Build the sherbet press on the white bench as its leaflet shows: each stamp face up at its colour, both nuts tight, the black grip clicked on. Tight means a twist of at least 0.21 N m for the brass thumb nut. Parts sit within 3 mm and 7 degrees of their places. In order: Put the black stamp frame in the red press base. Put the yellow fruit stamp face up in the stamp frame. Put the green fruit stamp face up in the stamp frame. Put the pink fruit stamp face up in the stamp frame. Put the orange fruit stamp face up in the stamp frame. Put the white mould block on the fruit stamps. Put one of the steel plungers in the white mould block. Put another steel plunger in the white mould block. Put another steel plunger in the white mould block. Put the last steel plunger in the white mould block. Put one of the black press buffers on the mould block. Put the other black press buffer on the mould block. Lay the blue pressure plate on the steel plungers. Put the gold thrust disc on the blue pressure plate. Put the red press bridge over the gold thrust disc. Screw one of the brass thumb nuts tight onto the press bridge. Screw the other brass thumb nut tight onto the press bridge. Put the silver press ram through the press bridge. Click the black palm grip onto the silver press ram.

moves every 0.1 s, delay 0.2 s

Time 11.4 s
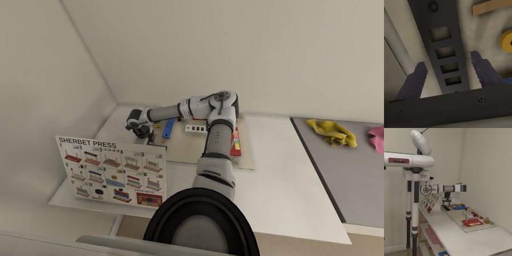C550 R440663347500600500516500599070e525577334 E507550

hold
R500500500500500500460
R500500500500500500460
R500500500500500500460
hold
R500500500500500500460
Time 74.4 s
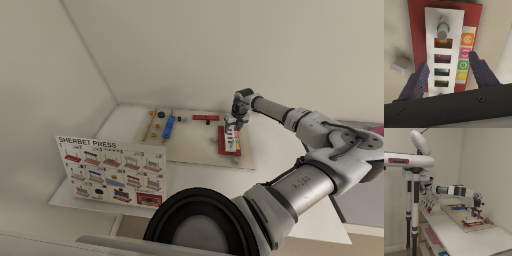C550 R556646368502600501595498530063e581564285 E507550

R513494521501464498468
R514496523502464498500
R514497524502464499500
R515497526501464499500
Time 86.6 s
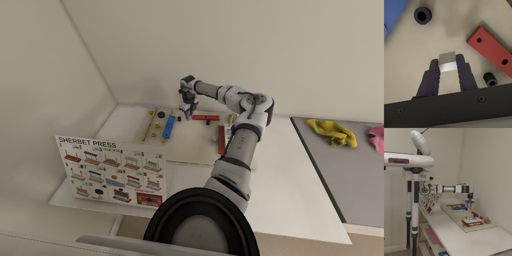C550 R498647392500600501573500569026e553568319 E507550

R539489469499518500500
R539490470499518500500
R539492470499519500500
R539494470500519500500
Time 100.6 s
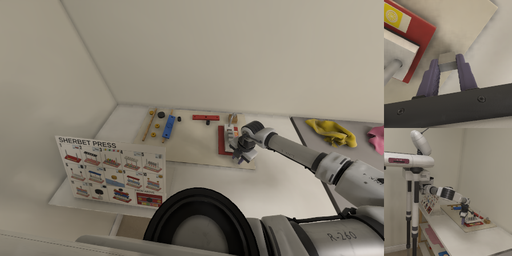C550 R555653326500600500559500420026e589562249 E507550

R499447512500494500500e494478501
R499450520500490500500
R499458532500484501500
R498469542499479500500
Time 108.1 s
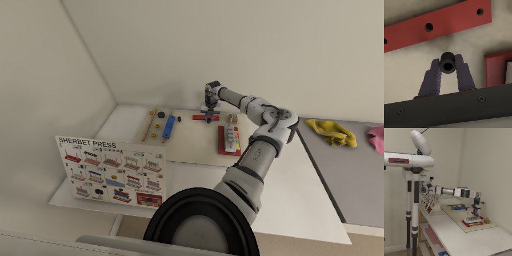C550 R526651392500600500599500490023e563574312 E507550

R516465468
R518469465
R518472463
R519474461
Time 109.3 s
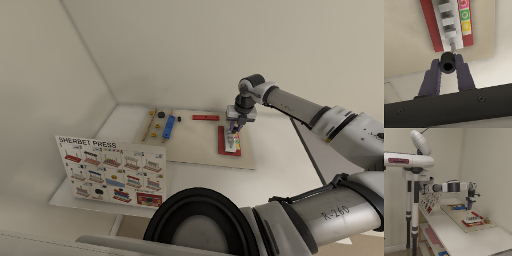C550 R549623344500600500599500490023e586554263 E507550

hold
hold
hold
hold
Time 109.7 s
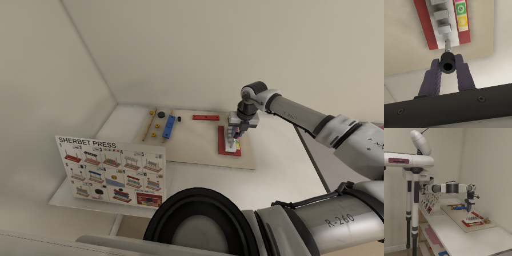C550 R550626343500600500599500490023e587555261 E507550

R500502500
R500505500
R499506500
R499506500
R500506500
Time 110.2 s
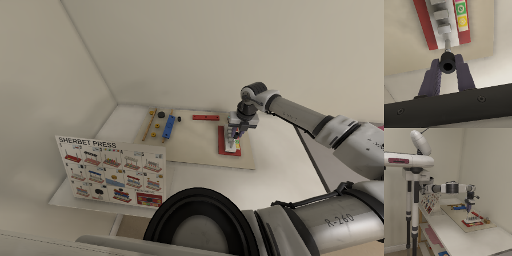C550 R550628343500600500599500490023e587556262 E507550

R500506500
R500505500
R500505500
R500505500
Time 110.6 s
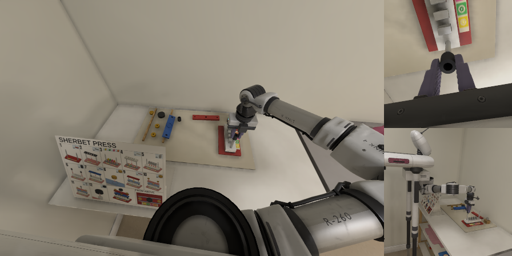C550 R550630343500600500599500490023e587557262 E507550

R500506500
R500506500
R500505500
R500504500
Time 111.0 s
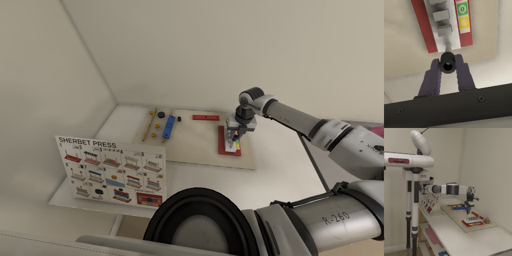C550 R550633343500600500599500490023e587558262 E507550

R500504500
R500503500
R500502500
hold
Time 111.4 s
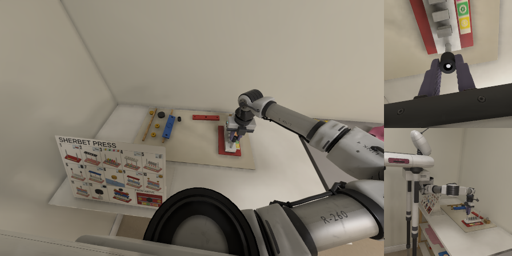C550 R550635343500600500599500490023e587559263 E507550

hold
R500506500
R500512500
R500519500
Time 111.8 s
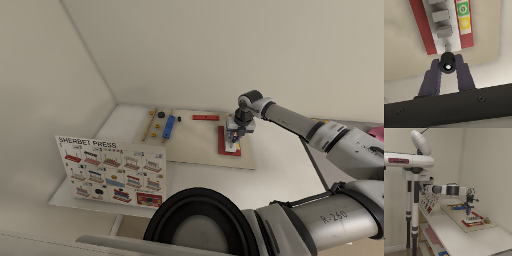C550 R550635343500600500599500490023e588560263 E507550

R500523500
R500524500
R500522500
R500516500
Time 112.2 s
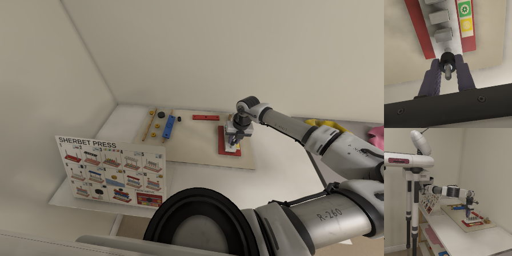C550 R550644343500600500599500490023e588564264 E507550

R500508500
R500503500
hold
hold
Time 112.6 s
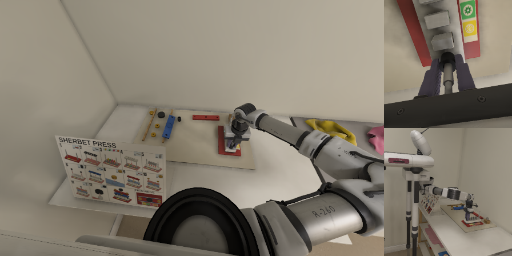C550 R550650343500600500599500490023e588567265 E507550

R500501500500500500510
hold
hold
hold
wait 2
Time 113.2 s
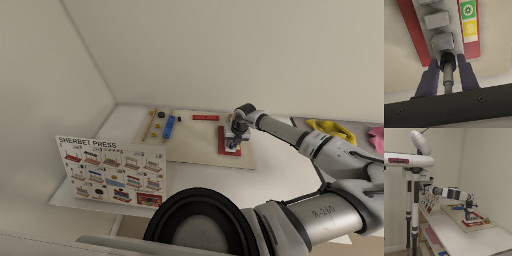C550 R550650343500600500599500490033e588567265 E507550

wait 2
R501484500
R500468500e499486495
R498457502500501500500e498481495
R494454506500503500500e495478502
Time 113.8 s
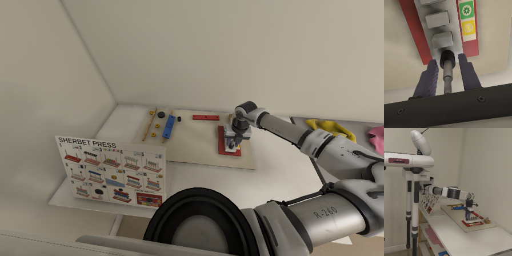C550 R550643343500600500599500490033e588564264 E507550

R480464517500507500500
R465479528500511500500
R458491535499514500500
R457496536499515500507
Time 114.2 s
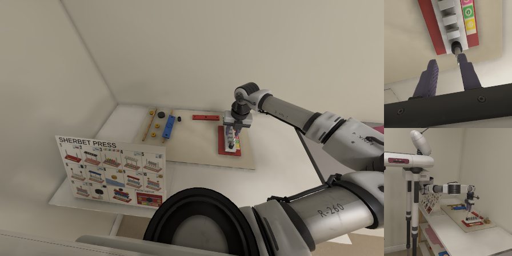C550 R541628350500600500598500480033e585556272 E507550

R457499535500515500500
R457501535501515500500
R457504535501515500500
R457506535501515500500
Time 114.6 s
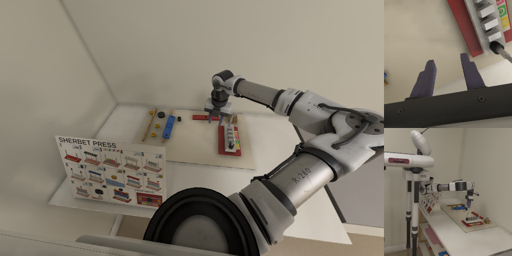C550 R522627365500600500591500458040e574555293 E507550

R458508535501514500500
R458510535500514500500
R458512534500514500500
R459515533501514500500
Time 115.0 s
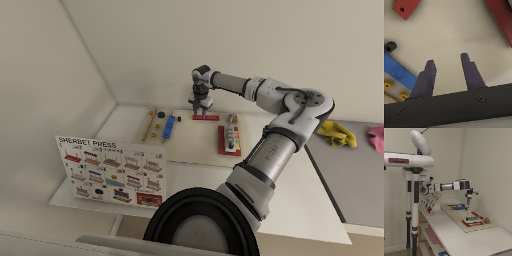C550 R504630381500600499579499439040e560557312 E507550

R460519533501514500500
R462524532501513500500
R466530529501512500500
R472535524501510500500
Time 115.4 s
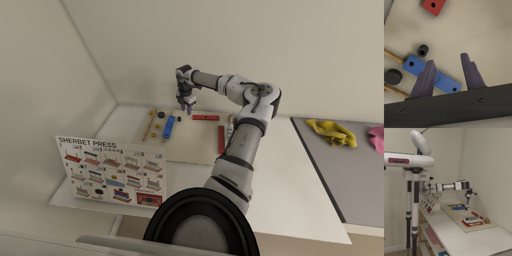C550 R486638395500600499565499424040e541564326 E507550

R482535515501506500500
R492530507
R499518502501501500500
hold
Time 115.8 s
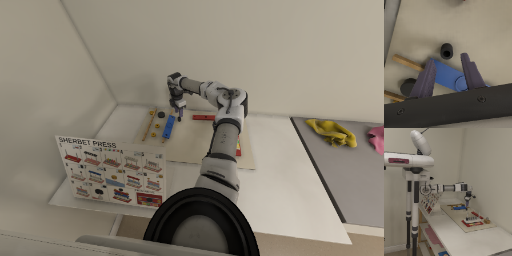C550 R477652402500600500556500417040e530574332 E507550

hold
hold
R501505500
R501510500
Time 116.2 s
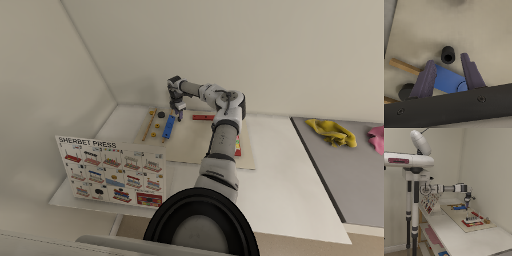C550 R477654402500600500556500417040e530574332 E507550

R500512499
R499512499
R500511500
R500508500
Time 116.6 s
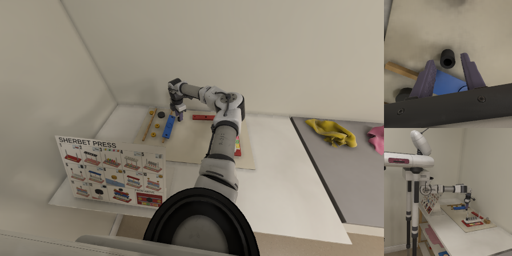C550 R477658402500600500556500417040e530577332 E507550

R500504500
hold
R500500500500500501460
hold
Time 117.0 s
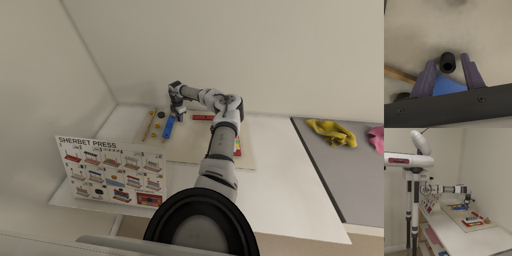C550 R477661402500600500556500417040e529578332 E507550

hold
hold
hold
hold
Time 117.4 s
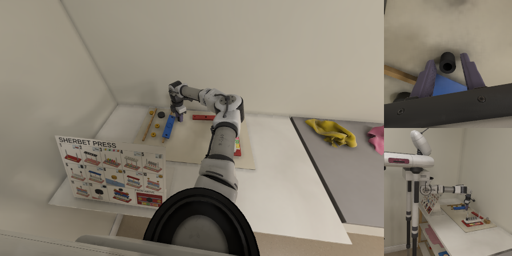C550 R477661402499600500556501417025e530578332 E507550

hold
hold
R503487499
R508472498500499500500
R520463495500498500500
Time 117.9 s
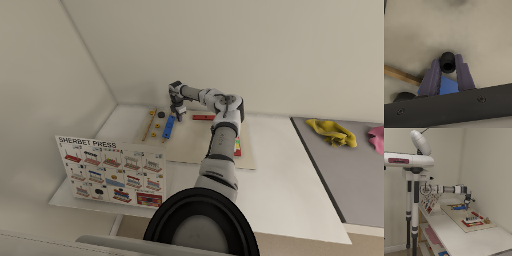C550 R478659402499600500556501417022e530577332 E507550

R531462491499497500500
R539465489499496500500
R542469488499496500500
R545472487500496500500
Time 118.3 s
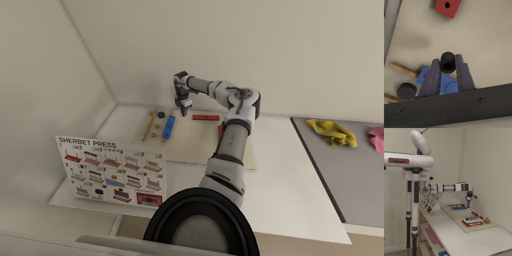C550 R490643399499600500559501420022e542567326 E507550

R547475487500495500500
R548477487499495500500
R548479486499495500500
R548481486500495500500
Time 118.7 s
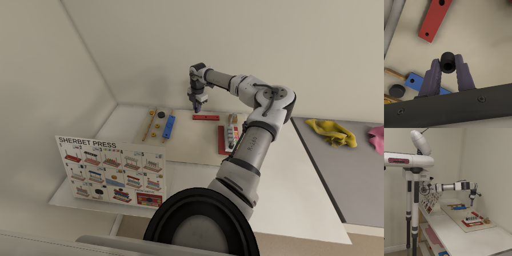C550 R510631393500600500565501424022e556560316 E507550

R550483486500495499500e526494472
R551486485499495499500
R551489485499496500500
R551492486500496500500
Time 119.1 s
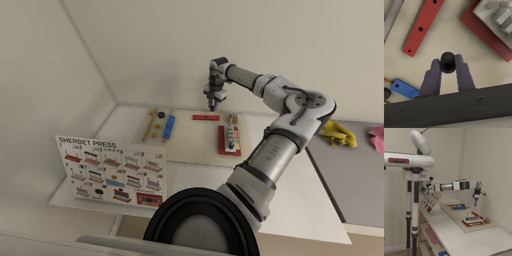C550 R532624387500600500571500429022e567557304 E507550

R548496486500495500500
R535507490500496500500
R520516494
R509513498
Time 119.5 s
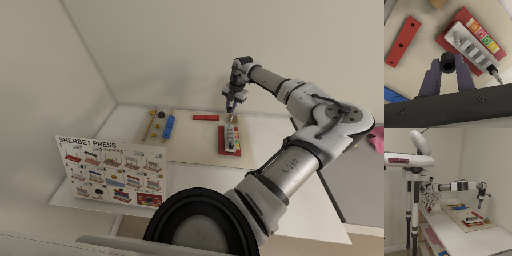C550 R552623381499600500575501434022e575557294 E507550

hold
hold
hold
hold
R500502500
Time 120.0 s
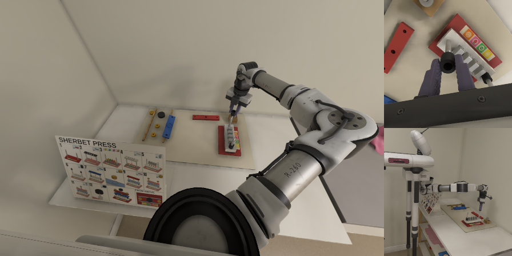C550 R554626380500600500575500434022e576558293 E507550

R500504499
R499506499
R500506500
R500506500
R500506500
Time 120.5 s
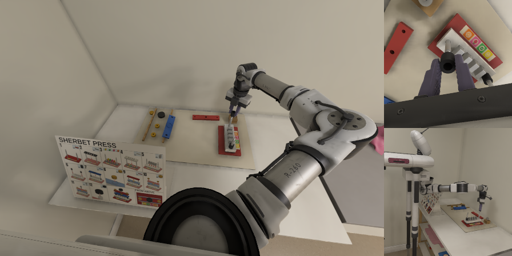C550 R554628380500600500575500434022e576559293 E507550

R500506500
R500506500
R500505500
R500505500
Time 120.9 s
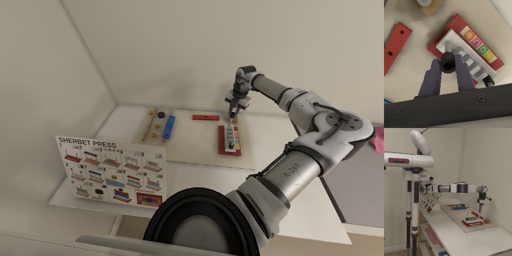C550 R554631380500600500575500434022e576561293 E507550

R500506500
R500506500
R500504500
R500503500
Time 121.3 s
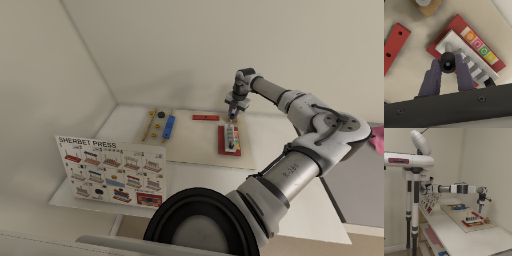C550 R554633380500600500575500434022e576562294 E507550

R500503500
R500503500
hold
hold
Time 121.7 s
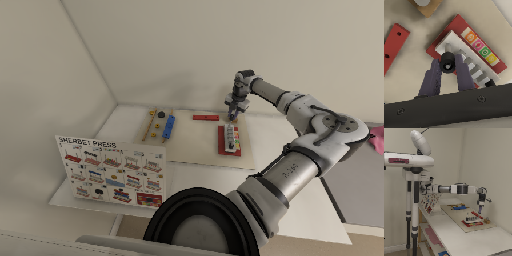C550 R554635380500600500575500434022e576562294 E507550

R500506500
R500513500
R500519500
R500521500
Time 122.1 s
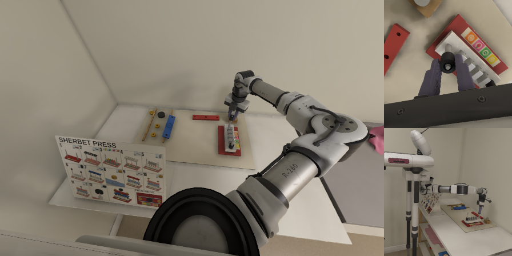C550 R554637380500600500575500434022e576564294 E507550

R500523500
R500523500
R500516501
R500508500
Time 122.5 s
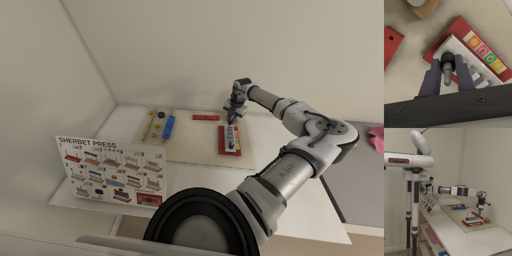C550 R554646380500600500575500434022e576569295 E507550

hold
hold
R500501500500499500511
hold
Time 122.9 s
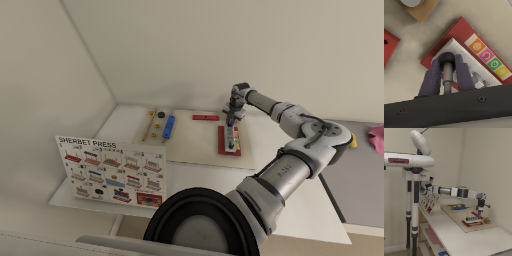C550 R554649380500600500575501434022e576570295 E507550

hold
hold
hold
hold
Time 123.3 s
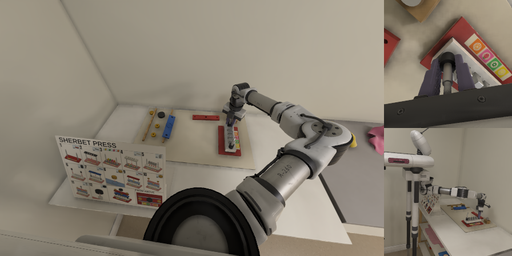C550 R554649380500600500576501435033e576570295 E507550

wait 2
R500485500
R500469500
R499456500
R496451501500497499500
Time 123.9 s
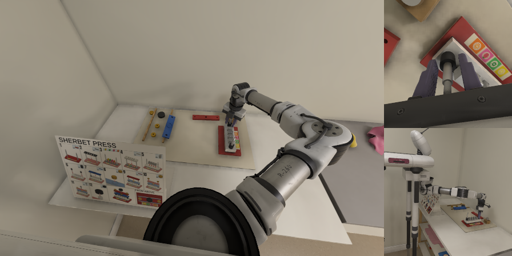C550 R554645380500600500576501435033e576566294 E507550

R481459503502486498500
R463471504504474498500
R453485505506467498500
R449495506507465498521
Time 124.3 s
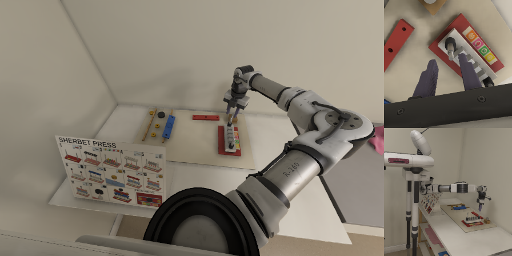C550 R548627381501600503584500446033e574557294 E507550

R448502506507464498500
R447506506507464499500
R447509505507464501500
R447510505507464502500
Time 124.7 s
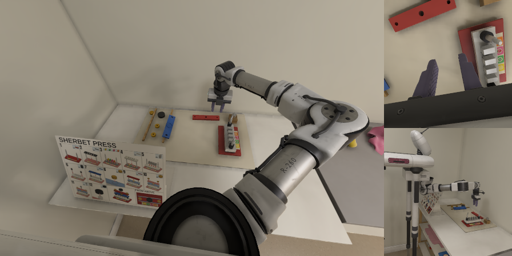C550 R526625383500599514600500497033e571558299 E507550

R446512505506464503500
R445514504506464504500
R446517503506465505500
R447519503505465505500
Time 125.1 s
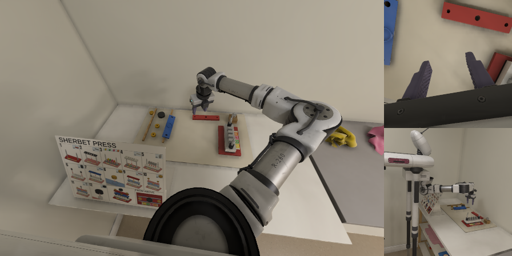C550 R502630385488597520586501550054e567566306 E507550

R448521502504465506500
R448524502504466506500
R452528501503468506500
R458531500502472506500
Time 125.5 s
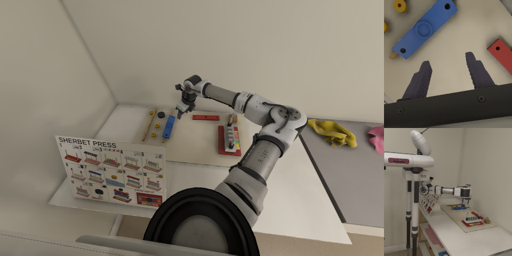C550 R479639387470594515549501587054e559578315 E507550

R472531500502481504500
R486527499501490502500
R495515499
R499505500
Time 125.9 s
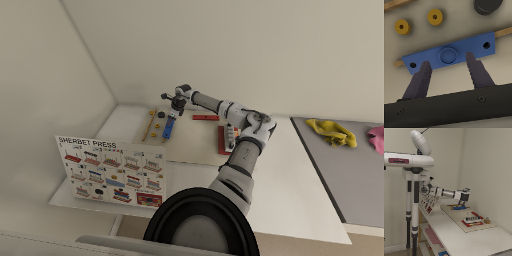C550 R464652387460591505515501599054e551589321 E507550

hold
R500500500500500500500
R500501500
R500507500500500501500
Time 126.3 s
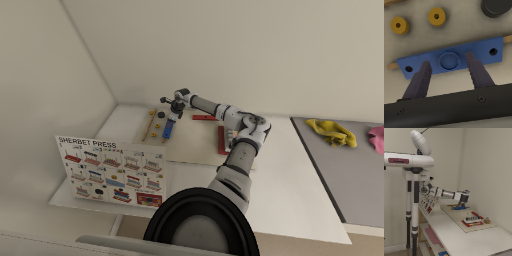C550 R463654387459591505513501599054e551590321 E507550

R501514500
R501513500500500501500
R500507500
hold
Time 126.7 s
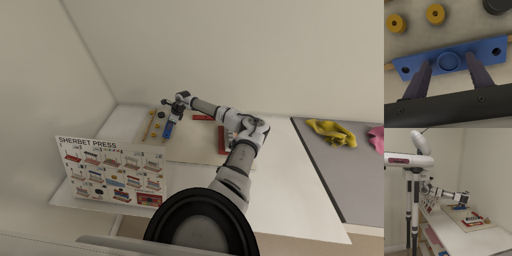C550 R463658387458591505513501599054e551593320 E507550

hold
R500500500500500500460
R500500500500500500460
R500500500500500500460
hold
R500500500500500500460
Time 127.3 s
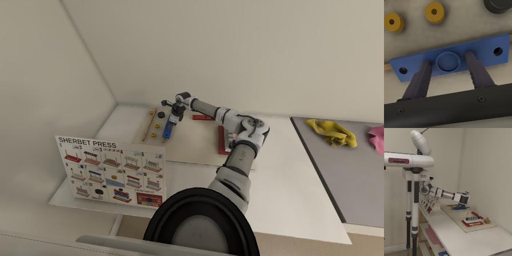C550 R463659387458591505513501599049e551593320 E507550

R500501500500500500462
hold
hold
R503487499
R509474498500500499500
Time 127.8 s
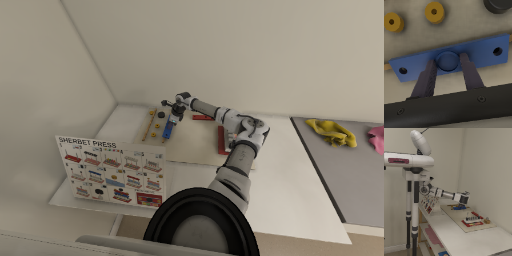C550 R463659387458590505513501599037e551593321 E507550

R521465495500500497500e514481493
R532463491499500496500e520478488
R540466489499500495500e523477484
R544471488499500494500
